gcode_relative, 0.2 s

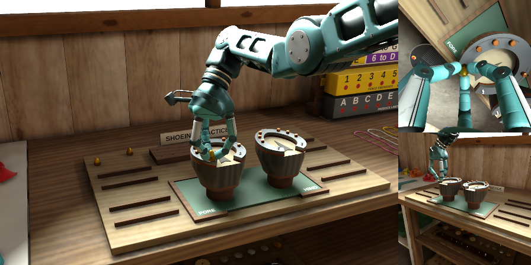R 616 49 1030, 0 0 -100, 33 -94 0, 13, tips 0 -15 151, 12 7 151, -14 8 151. Base. Camera -93 467 1417, 81 -44 -38, -48 -88 0

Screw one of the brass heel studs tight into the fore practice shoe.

G91 G1 X0.0 Y0.0 Z0.0 A0.0 B0.0 C-0.8 S0.0
M100 (thumb) 0.0 3.6 -2.2
M100 (index) -2.9 -1.1 -2.0
M100 (middle) 3.6 -1.9 -3.2
